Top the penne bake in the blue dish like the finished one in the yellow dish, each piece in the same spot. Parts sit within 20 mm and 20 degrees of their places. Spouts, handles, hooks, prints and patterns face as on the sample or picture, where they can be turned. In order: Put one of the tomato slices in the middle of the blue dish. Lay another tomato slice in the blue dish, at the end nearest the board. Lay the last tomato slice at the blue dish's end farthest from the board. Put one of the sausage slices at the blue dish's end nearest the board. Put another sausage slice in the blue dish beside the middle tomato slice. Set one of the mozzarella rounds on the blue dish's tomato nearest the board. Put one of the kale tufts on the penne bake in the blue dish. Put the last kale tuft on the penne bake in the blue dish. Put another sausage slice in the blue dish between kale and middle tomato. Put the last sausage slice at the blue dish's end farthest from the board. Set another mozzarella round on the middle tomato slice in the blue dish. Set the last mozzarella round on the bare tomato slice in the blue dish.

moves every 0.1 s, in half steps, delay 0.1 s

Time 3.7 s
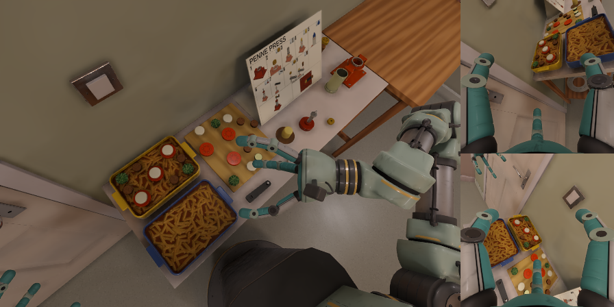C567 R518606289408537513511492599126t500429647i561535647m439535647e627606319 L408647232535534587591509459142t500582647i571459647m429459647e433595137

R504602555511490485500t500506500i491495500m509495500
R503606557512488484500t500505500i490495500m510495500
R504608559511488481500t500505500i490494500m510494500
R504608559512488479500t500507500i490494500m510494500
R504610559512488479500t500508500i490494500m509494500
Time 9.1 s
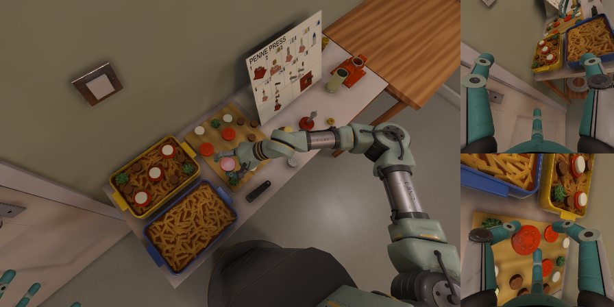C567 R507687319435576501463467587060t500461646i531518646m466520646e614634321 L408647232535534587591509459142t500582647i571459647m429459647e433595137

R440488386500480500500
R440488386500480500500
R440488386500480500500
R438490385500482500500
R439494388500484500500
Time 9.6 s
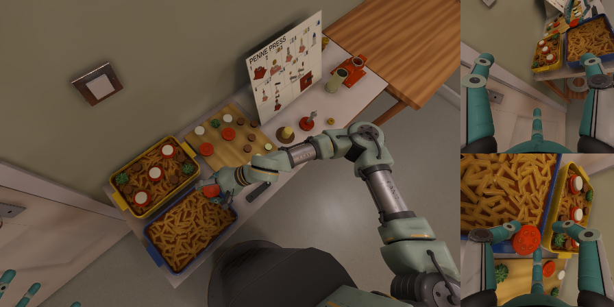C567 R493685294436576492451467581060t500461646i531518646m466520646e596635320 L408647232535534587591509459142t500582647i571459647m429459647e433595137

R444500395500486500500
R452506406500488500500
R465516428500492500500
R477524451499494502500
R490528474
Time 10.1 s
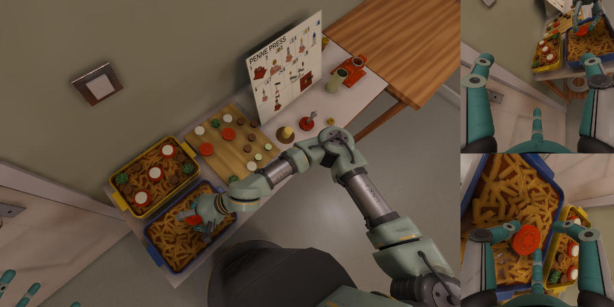C567 R481687274437576486444468576060t500461646i531518646m466520646e579638316 L408647232535534587591509459142t500582647i571459647m429459647e433594137

R497528489
R501520498
R503514499t500502500m501498500
Rt500501500m500499500
R503498499t500499500i501500500m499500500
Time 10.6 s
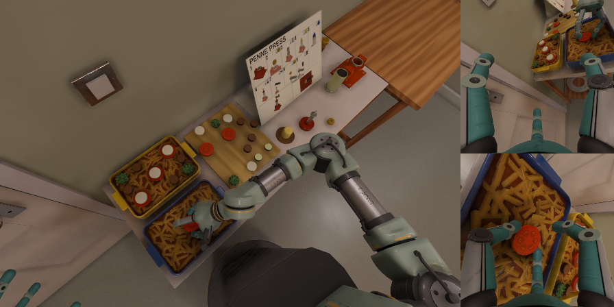C567 R480692272437576485443468576060t500462646i531518646m466520647e579642315 L408647232535534587591509459142t500582647i571459647m429459647e433594137

Rt500497500i502501500m498501500
Rt500496500i504502500m497502500
Rt500495500i504503500m496502500
hold
Rt500496500
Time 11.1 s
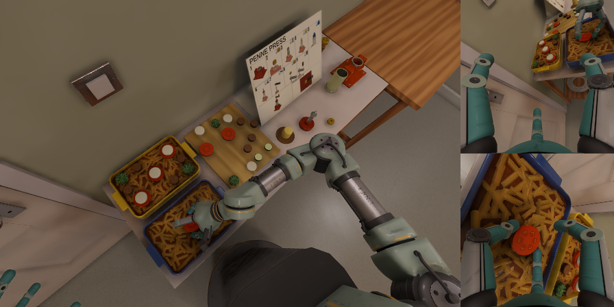C567 R480692272437576485443468576069t500457646i535521646m463522646e579642315 L408647232535534587591509459142t500582647i571459647m429459647e433594137

R503496499t500496500
R503484499i501500500
R503468502
R505450519500504500500t500500501i502501500
R509442542500510500500t500499501i504502501m497501500
R514454577502518501500t500499500i505503501
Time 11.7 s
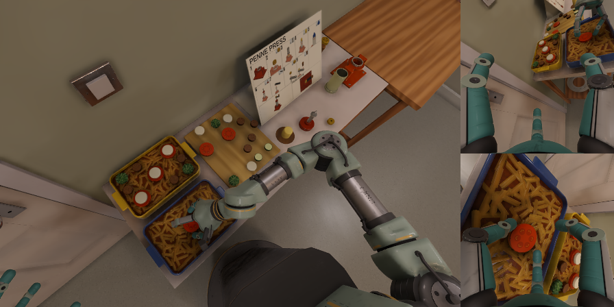C567 R480686274437576486444468576072t500454646i536521646m462522646e580637317 L408647232535534587591509459142t500582647i571459647m429459647e433594137

R520474603500522500500t500499500
R523496623500526500500m499501500
R523506627500528500500
R523512627502530501500
R523516627502532501500
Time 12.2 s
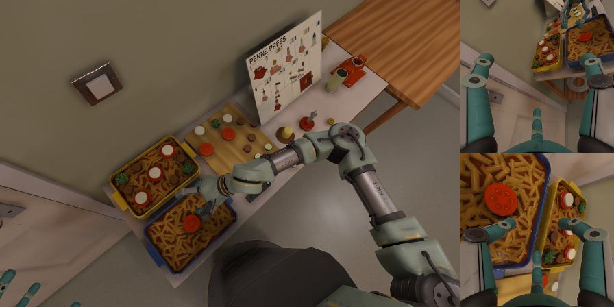C567 R485683300435576499460468586078t500453647i541524647m459523646e591634320 L408647232535534587591509459142t500582647i571459647m429459647e433594137

R523516627502532501500
R523518627500532500500
R523518627500528500500
R524520626500526500500
R521520610501522503500
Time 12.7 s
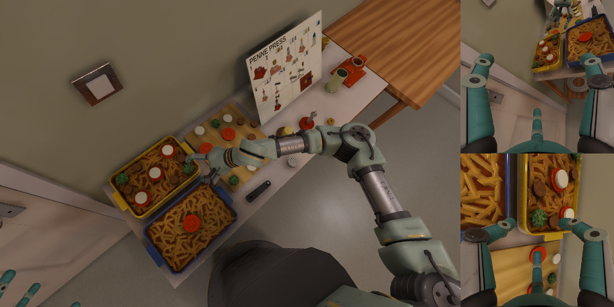C567 R489687326436576512479468592078t500453647i541524647m459523646e597636320 L408647232535534587591509459142t500582647i571459647m429459647e433595137

R517520592501518503500
R513520567502512501500
R510518544
R506512522
R505504507500502500500
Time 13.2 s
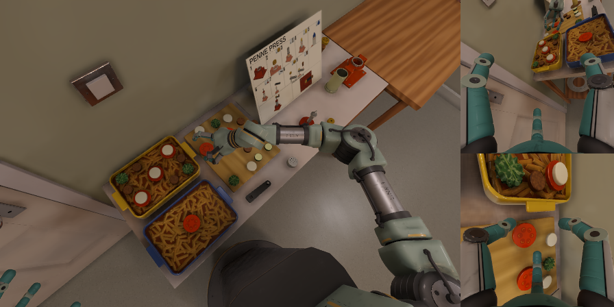C567 R492693343437576519488467594078t500453647i541524647m459523646e598638320 L408647232535534587591509459142t500582647i571459647m429459647e433595137

hold
hold
hold
R493514501
R486530501
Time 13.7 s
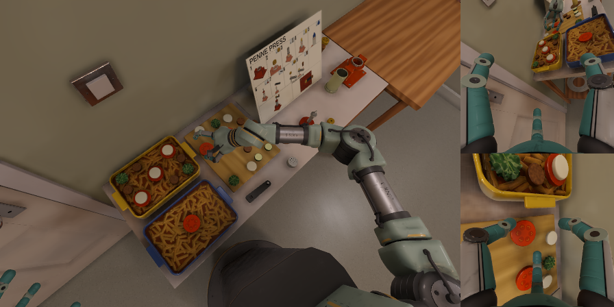C567 R491694344437576519489467594078t500453647i541524647m459523646e598638320 L408647232535534587591510459142t500582647i571459647m429459647e433595137

R484538500
R490530501t500504500i496498500m504498500
R497518501t500507500i494497500m505497500
Rt500503500i497498500m503498500
R502502497t500503500i498498500m502499500
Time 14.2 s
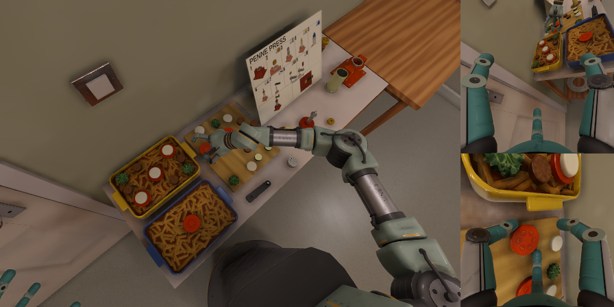C567 R489699344437576519489467594069t500458647i537521647m463521647e594642319 L408647232535534587591509459142t500582647i571459647m429459647e433595137

R503502499t500505500i496497500m504498500
hold
R502498501i496498500m504497500
R502492501i498499499
R503480499
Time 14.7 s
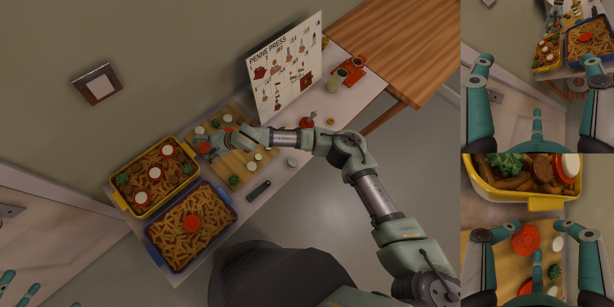C567 R489700344438576519489468594062t500461647i533519647m465521647e594642319 L408647232535534587591509459142t500582647i571459647m429459647e433595137

R503460499m502498499
R504446497t500502499
R503454499
R503474499
R503490499
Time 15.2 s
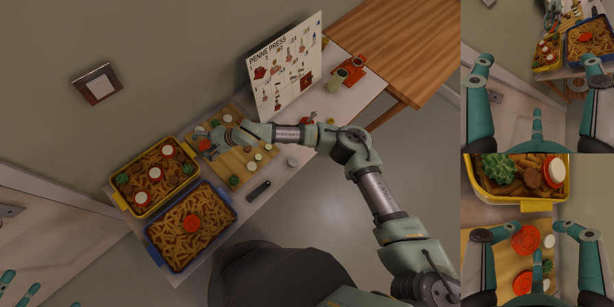C567 R489692344438576519489467594061t500461646i532518646m466520646e595638320 L408647232535534587591510459142t500582647i571459647m429459647e433594137

hold
Rt500503500i499500500m502497500
R502494497
R504486481500494500500
R504474461500488500500
R502470430500480500500
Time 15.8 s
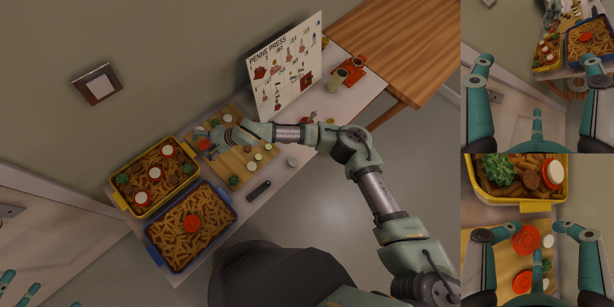C567 R489691342437576518487467594060t500462647i532518646m466520647e596636320 L408647232535534587591509459142t500582647i571459647m429459647e433595137

R502470402501472498500
R502474382499464497500
R501478375499458497500
R503484371499456497500
R503488371499456497500
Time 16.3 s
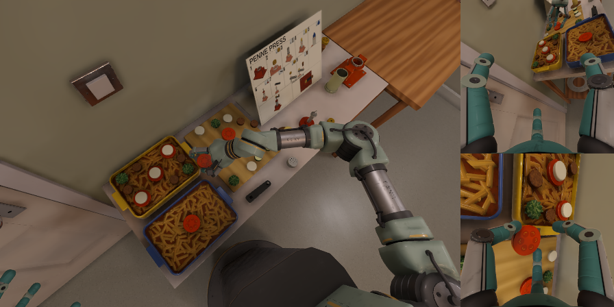C567 R489685317436577501462467587060t500462647i531518646m466520647e597633321 L408647232535534587591509459142t500582647i571459647m429459647e433595137

R502494377499460497500
R501500393499466497500
R501512416499476497500
R502522444500486500500
R504528468
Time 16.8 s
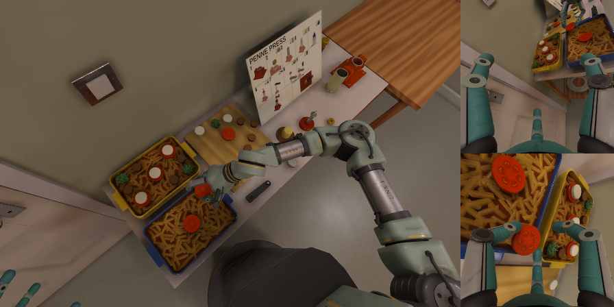C567 R488687295439578487443468576060t500462647i531518646m466520647e593633320 L408647232535534587591509459142t500582647i571459647m429459647e433595137

R503528486
R503522495
R503514499t500501499m502499499
Rt500501500m501500500
Rt500499500i501500500m499500500
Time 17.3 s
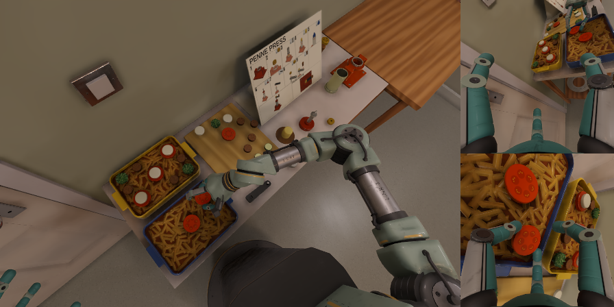C567 R488691294438578486443468575060t500462646i531518646m466520646e592637320 L408647232535534587591509459142t500582647i571459647m429459647e433595137

R503496499t500498500i502501500m497501500
Rt500496500i504502500m496501500
Rt500495500i504503500m496502500
Rt500495500i505503500
Ri504502501
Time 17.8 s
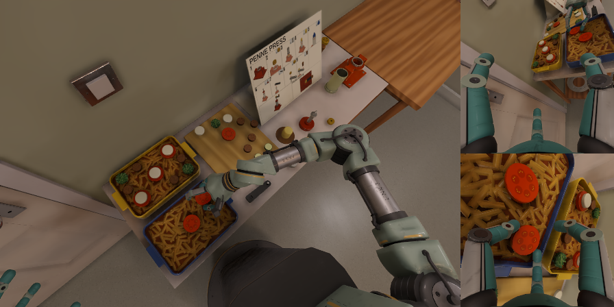C567 R488691294439578486443468575069t500458647i535520646m462522647e592637320 L408647232535534587591509459142t500582647i571459647m429459647e433595137

R503494499
R503482499
R504468505
R512458527500508500500
R523456554498516499500t500497500i502501500m498501500
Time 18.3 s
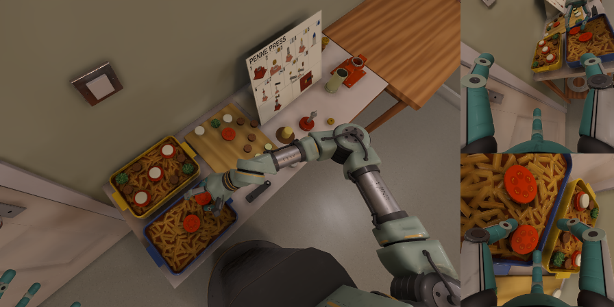C567 R489688294439578486443468575073t500455646i538522647m461522647e593634320 L408647232535534587591509459142t500582647i571459647m429459647e433595137

R535470586499528497500
R542486606499536497500t500498500
R546500615499542497500
R544506614499546497500i501501500
R541510610501548498500
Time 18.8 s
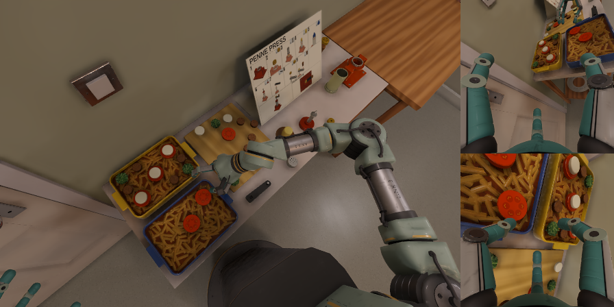C567 R496684314438579500461470587077t500453646i540523647m460523647e603631321 L408647232535534587591510459142t500582647i571459647m429459647e433595137

R542510606501548498500
R542512606501546498500
R541510610499546497500
R542512613499546497500
R543514616499544497500
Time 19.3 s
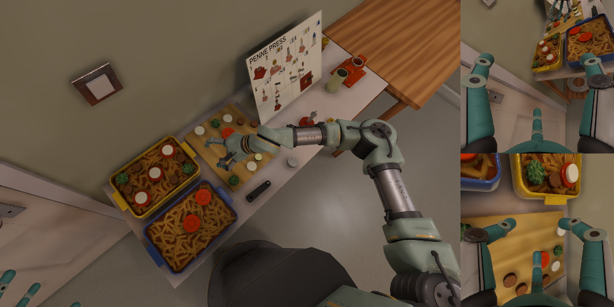C567 R505687339443580521493471595078t500453646i541524647m460523647e609632321 L408647232535534587591509459142t500582647i571459647m429459647e433595137

R540518605502538497500
R535518588501528498500
R525518562501518498500
R518518542500510500500
R511512522
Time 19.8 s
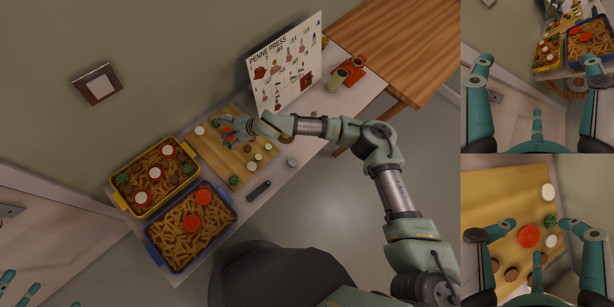C567 R512692359451581533515471594078t500453646i541524647m460523647e609633321 L408647232535534587591509459142t500582647i571459647m429459647e433595137

hold
hold
hold
R494514503
R486528508
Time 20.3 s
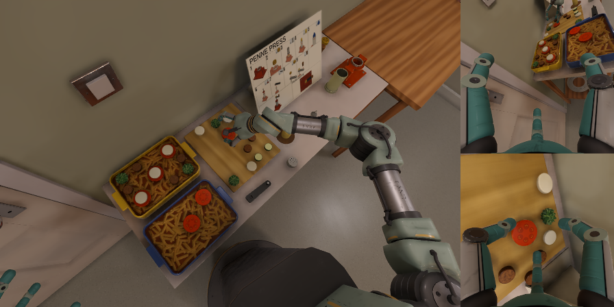C567 R513694361451581533516471594078t500453646i541524647m460523647e609634321 L408647232535534587591510459142t500582647i571459647m429459647e433595137

R486536508
R493530505t500504500i496498500m504498500
R499518502t500510500i491495500
R501510498t500505500i496497500m504498500
Rt500505500i496497500m504497500
